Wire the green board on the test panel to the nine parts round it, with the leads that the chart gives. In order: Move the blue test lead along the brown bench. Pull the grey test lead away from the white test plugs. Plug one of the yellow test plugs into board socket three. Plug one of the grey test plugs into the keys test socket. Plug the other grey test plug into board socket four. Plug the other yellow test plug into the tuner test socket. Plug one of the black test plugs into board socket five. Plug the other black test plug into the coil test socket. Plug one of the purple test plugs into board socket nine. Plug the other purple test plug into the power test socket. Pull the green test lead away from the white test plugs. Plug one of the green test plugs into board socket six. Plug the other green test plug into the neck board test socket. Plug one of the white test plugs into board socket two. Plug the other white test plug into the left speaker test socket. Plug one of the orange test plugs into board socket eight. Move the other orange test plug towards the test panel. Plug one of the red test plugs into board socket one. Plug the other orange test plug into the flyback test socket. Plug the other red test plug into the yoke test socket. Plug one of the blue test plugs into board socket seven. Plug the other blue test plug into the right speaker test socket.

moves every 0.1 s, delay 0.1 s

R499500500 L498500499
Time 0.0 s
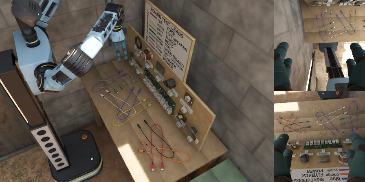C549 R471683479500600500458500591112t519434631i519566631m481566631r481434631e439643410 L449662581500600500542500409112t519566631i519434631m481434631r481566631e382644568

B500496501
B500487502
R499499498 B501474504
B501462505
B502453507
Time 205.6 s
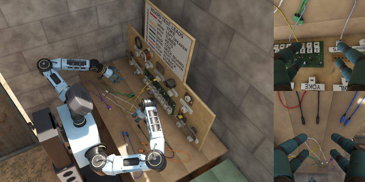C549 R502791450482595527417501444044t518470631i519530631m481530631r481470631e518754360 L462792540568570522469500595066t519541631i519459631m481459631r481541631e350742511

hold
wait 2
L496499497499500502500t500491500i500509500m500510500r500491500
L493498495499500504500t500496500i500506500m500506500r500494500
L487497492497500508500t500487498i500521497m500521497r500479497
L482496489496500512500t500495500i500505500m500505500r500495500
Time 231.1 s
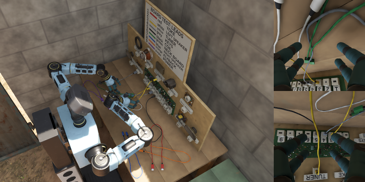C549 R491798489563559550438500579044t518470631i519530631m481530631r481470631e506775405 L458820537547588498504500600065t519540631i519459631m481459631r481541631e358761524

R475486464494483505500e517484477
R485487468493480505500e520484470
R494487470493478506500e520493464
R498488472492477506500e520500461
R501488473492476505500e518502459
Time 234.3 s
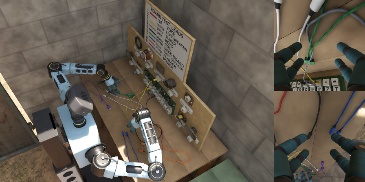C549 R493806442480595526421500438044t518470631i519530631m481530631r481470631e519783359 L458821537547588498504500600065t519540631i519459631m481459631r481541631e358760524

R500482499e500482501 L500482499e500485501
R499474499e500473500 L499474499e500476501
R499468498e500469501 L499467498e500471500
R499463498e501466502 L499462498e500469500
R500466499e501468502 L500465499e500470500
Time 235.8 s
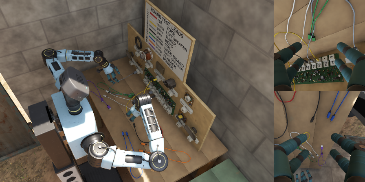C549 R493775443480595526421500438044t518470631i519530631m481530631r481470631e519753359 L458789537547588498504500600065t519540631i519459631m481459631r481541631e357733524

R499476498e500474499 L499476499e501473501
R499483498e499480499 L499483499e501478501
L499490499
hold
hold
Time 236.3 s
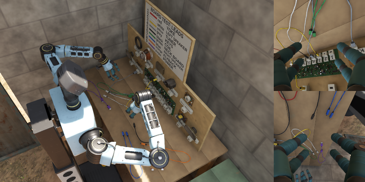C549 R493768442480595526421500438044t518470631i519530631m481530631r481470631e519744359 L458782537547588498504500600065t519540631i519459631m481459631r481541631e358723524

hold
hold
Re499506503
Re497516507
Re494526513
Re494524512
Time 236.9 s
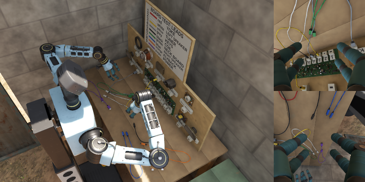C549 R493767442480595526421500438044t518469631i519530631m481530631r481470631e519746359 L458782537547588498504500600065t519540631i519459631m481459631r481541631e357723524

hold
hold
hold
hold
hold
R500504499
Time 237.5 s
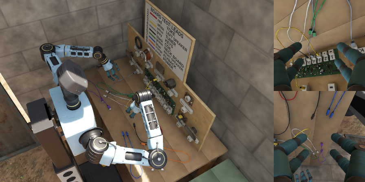C549 R493767442480595526421500439044t518470631i519530631m481530631r481470631e517752362 L458782537547588498504500600065t519540631i519459631m481459631r481541631e358723524

R500511499
R500522499
R500533498
R500546498
R500556498
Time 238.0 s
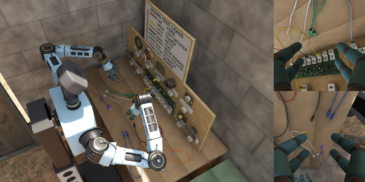C549 R493775443480595526421500438044t518470631i519530631m481530631r481470631e516754361 L458782537547588498504500600065t519540631i519459631m481459631r481541631e358723524

R499562498
R499564498
R499559498
R500551498
R500539498
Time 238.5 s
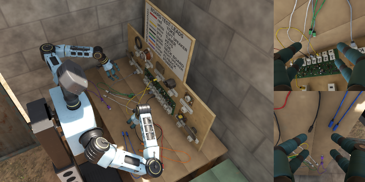C549 R493798443480594526421500438044t518470631i519530631m481530631r481470631e512763355 L458782537547588498504500600065t519540631i519459631m481459631r481541631e357723524

R500528498
hold
R499508498
hold
R500500499500500500500
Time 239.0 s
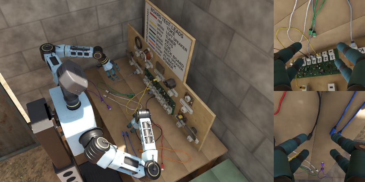C549 R493807442480595526421500438044t518470631i519530631m481530631r481470631e510767353 L458782537547588498504500600065t519540631i519459631m481459631r481541631e358723524

R500499499
hold
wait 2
R499500500500502500500
R499500501500504500500
R499500502500508500500
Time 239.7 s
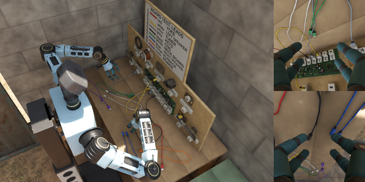C549 R494807442480595526421500438044t518470631i519530631m481530631r481470631e510767353 L458782537547588498504500600065t519540631i519459631m481459631r481541631e358723524

R499499504500513500500
R499499506500517500500
R499500508500521500500
R499500509500523500500
R499500509500523500500
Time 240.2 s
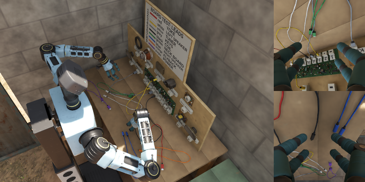C549 R494807445485595528412500453044t518470631i519530631m481530631r481470631e509768354 L458782537547588498504500600065t519540631i519459631m481459631r481541631e358723524

R499500508500522500500
R499500506500519500500
R499500504501515499500
R499499503501510499500
hold
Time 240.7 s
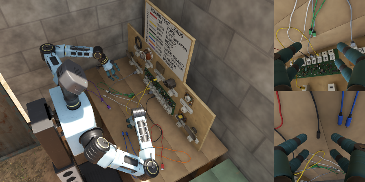C549 R493808448493595531402500480044t518470631i519530631m481530631r481470631e508770356 L458782537547588498504500600065t519540631i519459631m481459631r481541631e358723524

R500499500500503500500
hold
R500500499
hold
hold
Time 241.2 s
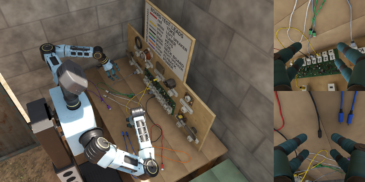C549 R494807449495595532401500485044t518470631i519530631m481530631r481470631e508771357 L458782537547588498504500600065t519540631i519459631m481459631r481541631e358723524

hold
R499501499502500500500t500506500i500494500m500494500r500506500
R499502501505500501500t500503500i500496500m500496500r500504500
R499506503510500502500t500512497i500482495m500481495r500518495
R499509505514499502500t500505500i500495500m500495500r500505500
R498512507519499503500i500497501m500496501r500504501
R498515508523500503500t500502502i500501502m500501502r500499502
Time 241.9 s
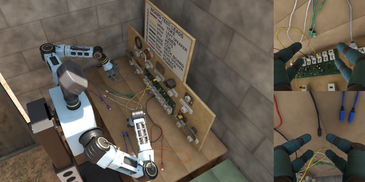C549 R493809450494592539401500485024t518479629i519518629m481518629r481482629e506772354 L458782537547588498504500600065t519540631i519459631m481459631r481541631e358723524

R498517509525500504500t500506499i500491498m500490498r500509498
R498518509526500504500t500517494i500474489m500474489r500526489
R498518510527500504500t500501500i500500501m500501500r500499500
R498519509526500504500t500496502
R498519509524500504500i500514505
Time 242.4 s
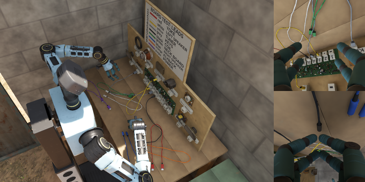C549 R492815455489575565401500484000t518489628i519505626m481506627r481493627e500776342 L458782537547588498504500600065t519540631i519459631m481459631r481541631e358723524

R499519507521500503500t500496501
R499518506516500502500
R500517504511501501500r500499501
R500513502
R499509501
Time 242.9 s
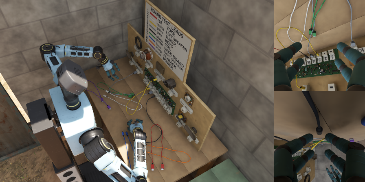C549 R492822459486555582401500483022t518481631i519519631m481519631r481481631e495778338 L458782537547588498504500600065t519540631i519459631m481459631r481541631e358723524

R499505500501500500500
hold
hold
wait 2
R500501500t500505500i500495500m500496500r500506500
R500502501
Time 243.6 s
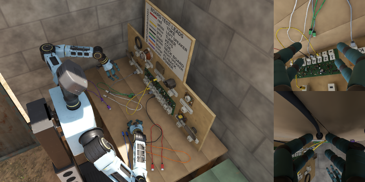C549 R492824459486553584401500484022t518481631i519519631m481519631r481481631e494779338 L458782537547588498504500600065t519540631i519459631m481459631r481541631e358723524

Rm500496500r500506500
Rt500505500i500495500m500496500r500506500
Rt500505500i500495500m500496500r500506500
Rt500505500i500495500m500496500r500506500
Rt500505500i500494500m500496500r500506500
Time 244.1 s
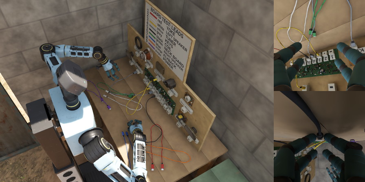C549 R492824460486553584401500484012t518488631i519516631m481513631r481489631e495779339 L458782537547588499504500600065t519540631i519459631m481459631r481541631e358723524

Rt500499500i500499500m500496501r500505500
R500503500i500499499m500496500
R500503500m500495500
Rt500502499i500496499m500498499r500502499
Rt500506498i500491497m500494497r500507496
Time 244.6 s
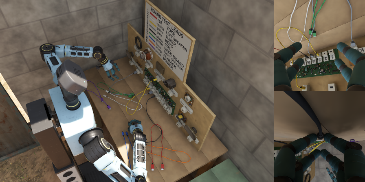C549 R492824460486553584401500484012t518488631i519516631m481509631r481494632e495779339 L458782537547588499504500600065t519540631i519459631m481459631r481541631e358723524

Rt500507498i500489497m500492496r500510495
hold
R501500499
R501498499
R501497499
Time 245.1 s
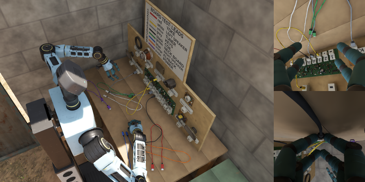C549 R491824460486553584401499484009t518491631i519515631m481508631r481496631e495779339 L458782537547588499504500600065t519540631i519459631m481459631r481541631e358723524

R500494499
R499490499t500503499i500492498m500495498r500506498
R499487499i500493498m500496498r500505498
R499485499
R500484499
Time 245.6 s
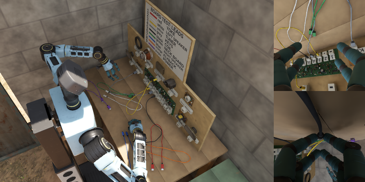C549 R492822460486553584401500484009t518490631i519514632m481508631r481496631e495779338 L458782537547588498504500600065t519540631i519459631m481459631r481541631e358723524

R500486499
R500490499
R499494499
hold
R499498499
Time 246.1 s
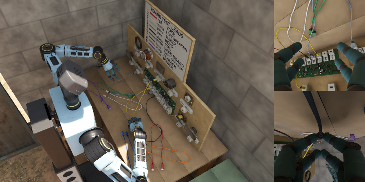C549 R492817460486553584401500484009t518490631i519514632m481508631r481496631e495778338 L458782537547588498504500600065t519540631i519459631m481459631r481541631e358723524

hold
hold
R500497499500501500500t500505498i500490496m500493497r500508496 L495499498
R501495498500502500500m500492497r500509496 L488499496
R503491496500506500500i500489496 L476499494
R504488494500510500500 L464499492
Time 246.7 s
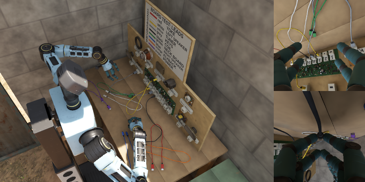C549 R492816460487553584401500485008t518490631i519514631m481508631r481496631e495778338 L456782537547588499504500600065t519540631i519459631m481459631r481541631e357722523

R507485492500515500500e479513490 L451499489
R509485490500520500500e472517490 L442499488
R511486489500523500500t500507497i500488495m500490495r500510495 L436499491
R513486488500526500500t500509496i500486494m500488494r500512494 L434499495
R513486488500526500500t500510495i500484493m500486493r500514492 L431499497
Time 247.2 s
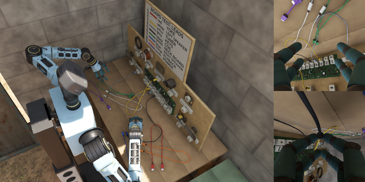C549 R495811457503554584400500503008t518490631i519514631m481508631r481496631e488782334 L439782534548588499504499600065t519540631i519459631m481459631r481541631e344714508

R514486488500526500500t500511495i500483492m500484492r500516491 L431499498
R512488489500523499500t500511495i500481491m500483491r500517490 L440499495e476511443
R510490490500520499500t500512495i500480490m500482491r500518490 L456499495e479540458
R508492492500517500500 Le485546476
R507493494500514500500
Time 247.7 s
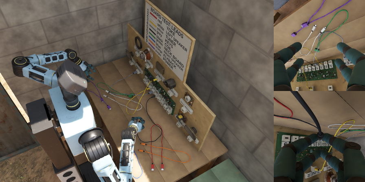C549 R500806452531554579407500536007t518491631i519513631m481507630r481497631e476789334 L413781533548588499503499600065t519540631i519459631m481459631r481541631e332716485

R505496496500510500500
Rt500510496i500483493m500485493r500515492
Rt500506498i500489496m500491496r500510496 L500500499
Rt500505498i500491496m500492497r500508496
R500499499
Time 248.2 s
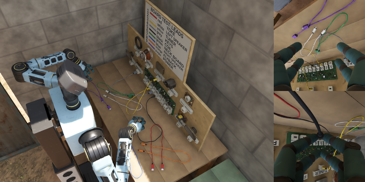C549 R502805451539554575411500546007t518490631i519513631m481508631r481496631e471792336 L412782533547588499504500600065t519540631i519459631m481459631r481541631e330725482

hold
B500501502
B502505511
B505513527
B508521544
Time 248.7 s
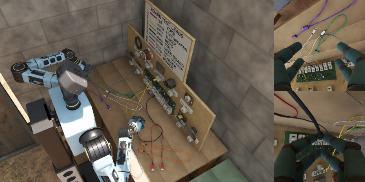C549 R501805454537554576410500544008t518490631i519513631m481508631r481496631e472792337 L409781533547588500502499600065t519540631i519459631m481459631r481541631e329725482

B509528558
B510532566
B510533567
B510530562
B508525551
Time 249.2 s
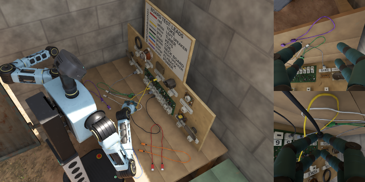C549 R485805490520554582403500524008t518490631i519513631m481508631r481496631e481792366 L378782547546588510480500598065t519540631i519459631m481459631r481541631e312725479

B506517536
B503508518
hold
B500500501
B501501503
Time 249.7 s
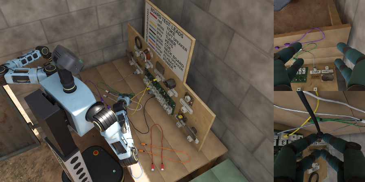C549 R477805502513554583401500515008t518490631i519513631m481508631r481496631e484791383 L365782550545588514471500596065t519540631i519459631m481459631r481541631e304725475

B501503505
B501504507
B502505509
B502505511
B502505512
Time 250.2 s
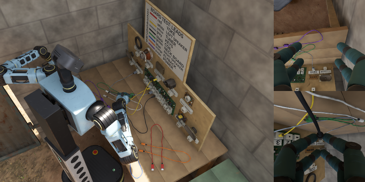C549 R474805506511554584401500513008t518490631i519513631m481508631r481496631e485792386 L361782551545588515469500595065t519540631i519459631m481459631r481541631e302725475

B502506513
B503507514
B503507515
B503508516
B503508517
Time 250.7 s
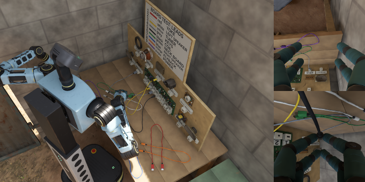C549 R469805512506554584400500508008t518490631i519513631m481508631r481496631e485792393 L353782552544588517464500593065t519540631i519459631m481459631r481541631e298725473

B503508518
B503508518
B503509518
B503509518
B503509518
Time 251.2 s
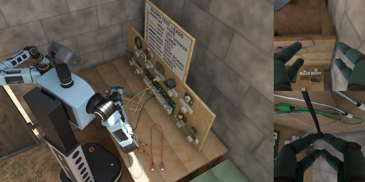C549 R461805521501554584400500501008t518490631i519513631m481508631r481496631e485792403 L344782552543588520458500591065t519540631i519459631m481459631r481541631e294725470

B503509518
B503508517
B503508516
B503507516
B503507515
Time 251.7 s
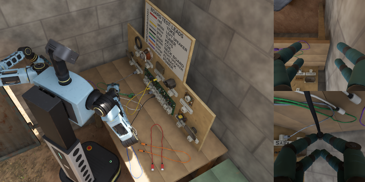C549 R453805528496554584400500495008t518490631i519513631m481508631r481496631e485792412 L334782552541588523452500588065t519540631i519459631m481459631r481541631e289725468

B503506514
B502506512
B502505511
B502505510
B502504508
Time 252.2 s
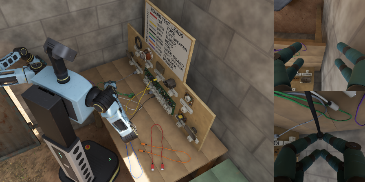C549 R447805534492554584400500490008t518490631i519513631m481508631r481496631e484792420 L327782552540588525448500586065t519540631i519459631m481459631r481541631e286725465

B501503506
B501502505
hold
hold
B500501501
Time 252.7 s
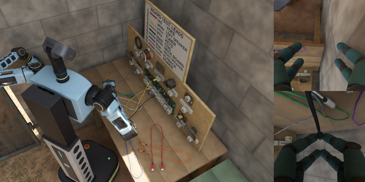C549 R444805536490554584401500488008t518490631i519513631m481508631r481496631e484792423 L324782552540588525447500585065t519540631i519459631m481459631r481541631e285725464

B500502502
B500502504
B501502506
B501503507
Rt500506497i500491497 B502504507
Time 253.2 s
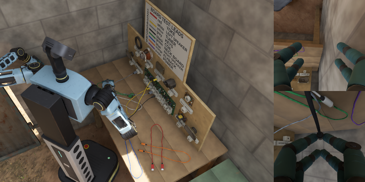C549 R442805537489554584401500487008t518490631i519513631m481508631r481496631e483792424 L322782552540588526446500584065t519540631i519459631m481459631r481541631e284725463

B502504508
B502504509
B501504508
B501504507
B501503506
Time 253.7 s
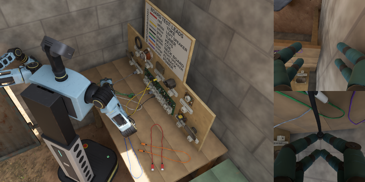C549 R438805540487554583401500484008t518490630i519514631m481508631r481496631e482792429 L317782552539588527443500582065t519540631i519459631m481459631r481541631e282725462

B501502506
Lr500501500 B501502504
hold
Lr500502500
hold
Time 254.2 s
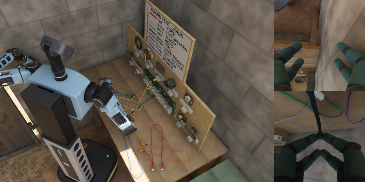C549 R437805542485554583402500483008t518490630i519514631m481508631r481496631e482792431 L315782551538588528442499582065t519540631i519459631m481459631r481539631e281725461

Lr500503500
hold
Lr500503499
Lr500503499
hold
hold
L500500500500500500500r500504499
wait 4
Lr500503500
Rr500508496
Rm500492497r500507496
Rm500493497r500506496
Rt500505498m500493496r500507496
L500500500
Lr500501500
Rm500494497r500507496
hold
hold
R502498501500502500500i500490496 Lr500500499
R503495502500504500500r500507497
R506490505500509500500m500493497
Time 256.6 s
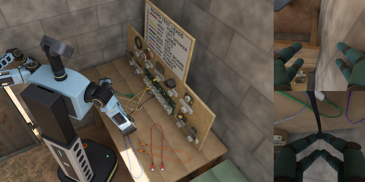C549 R437805542486554583401500483008t518490631i519514631m481508630r481496630e482792431 L316782551538588528442499582065t519540631i519459631m481459631r481542631e281725461

R508485508499513500500
R511480511499518500500 Lr500501500
R514476513499521500500r500508496
R515474514499524500500t500507498i500488496m500491497r500510496
R516473515499525500500t500508497i499487495m500488495r500512495
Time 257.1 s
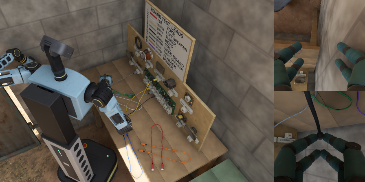C549 R440799545500555584400500500008t518490631i519513631m481508630r481496630e475796436 L316782551538588528442499582065t519540631i519459631m481459631r481541631e281725461

R516472515499525500500t500510496i499485493m500486494r500514493
R517472515499525500500t500511496i499483493m500485493r500516492
R518471516500526500500t500512494i499481491m500483491r500517490 Lr500501501
R521471517500526500500m500482491r500518490
R524470519500526500500
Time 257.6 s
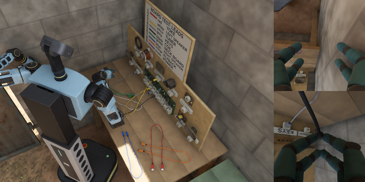C549 R447790550524556579404500529007t518490631i519513631m481507630r481497630e462799450 L316782551538588528442499582065t519540631i519459631m481459631r481541631e281725461

R527469521500526500500i499480491 Lr500501500
R530469523500525500500
R533469524500525500500
R534468524500525500500
R534469524500525500500
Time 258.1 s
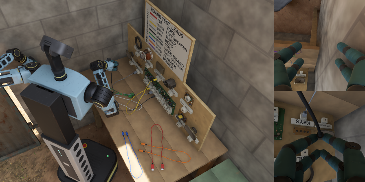C549 R459777559552556565422500562006t518491630i519513631m481507630r481497630e454794469 L316782551538588528442499582065t519540631i519459631m481459631r481541632e281725461

R534472524500524500500
R535477524500521500500
R535486524500518499500 Lr500500499
R535494523501514499500
R532502520501510500500
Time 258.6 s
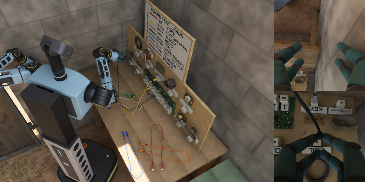C549 R472767568569556546445500583006t518491630i519513631m481507630r481497630e452784486 L316782551538588528442499581065t519540631i519459631m481459631r481541632e281725461

R529507517501506500500
R523508513 Lr500502499
R517507509500502500500
hold
Rt501508497i499486494m500488494r500513494 Lr500503500
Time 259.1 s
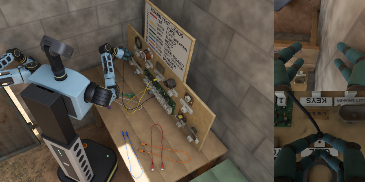C549 R483769575573556539453500588006t518490630i519513631m481507630r481497630e454780490 L316782551538588528442499581065t519540631i519459631m481459631r481540631e281725461

Rt501505499i499491497m500493497r500508497
R501500500i499491497 Lr500504500
Rt500506498i499491497
hold
R501499499
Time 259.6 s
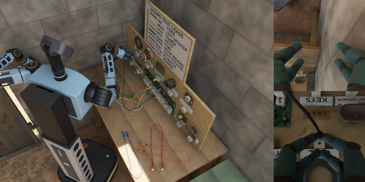C549 R484770576573556539453500588008t519489631i519513631m481508631r481496631e455779491 L316782551538588528442499582065t519540631i519459631m481459631r481541631e281725461

R504497501500500501500
R508494502499501502500 Lr500503500
R510492504
R511492504499501502500
R510493504499501502500
